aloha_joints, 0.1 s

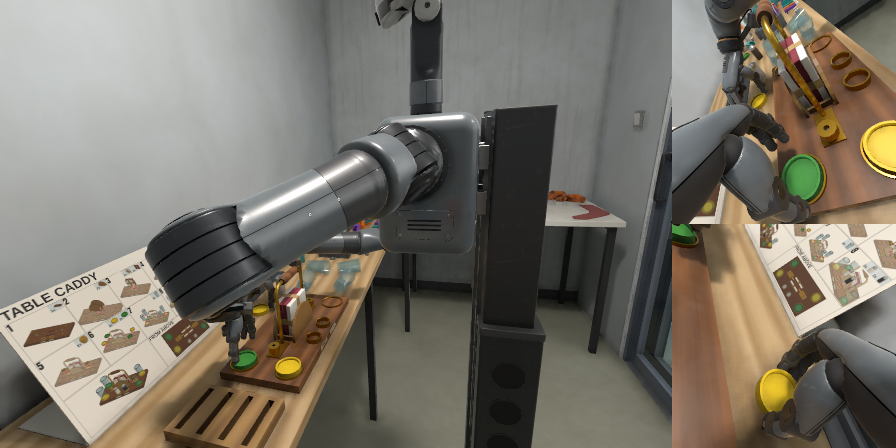R joints 12 17 -23 93 33 -61 -21, 562 -114 18, 0 1 -100, 71 71 1, 51, tips 17 13 123, 27 81 125, 6 80 125, -13 40 60. L joints 47 71 -76 118 85 -32 -28, 459 140 71, -2 -1 -100, -24 97 0, 72, tips 17 -2 123, 28 -90 125, 6 -91 124, -13 -40 66. Torso joints 738. Base. Camera 16 722 545, 30 -91 -27, -95 -29 -6
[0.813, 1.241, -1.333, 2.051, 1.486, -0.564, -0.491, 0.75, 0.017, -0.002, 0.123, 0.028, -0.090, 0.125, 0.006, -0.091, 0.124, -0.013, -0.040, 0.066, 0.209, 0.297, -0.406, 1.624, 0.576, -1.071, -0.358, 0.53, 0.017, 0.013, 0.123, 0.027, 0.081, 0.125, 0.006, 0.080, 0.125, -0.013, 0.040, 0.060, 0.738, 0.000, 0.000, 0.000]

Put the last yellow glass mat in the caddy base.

[0.813, 1.242, -1.333, 2.052, 1.485, -0.563, -0.491, 0.76, 0.017, -0.002, 0.123, 0.028, -0.091, 0.125, 0.006, -0.092, 0.124, -0.013, -0.040, 0.067, 0.209, 0.305, -0.400, 1.664, 0.575, -1.105, -0.341, 0.38, 0.018, 0.024, 0.123, 0.027, 0.076, 0.125, 0.006, 0.074, 0.124, -0.013, 0.041, 0.058, 0.738, 0.000, 0.000, 0.000]
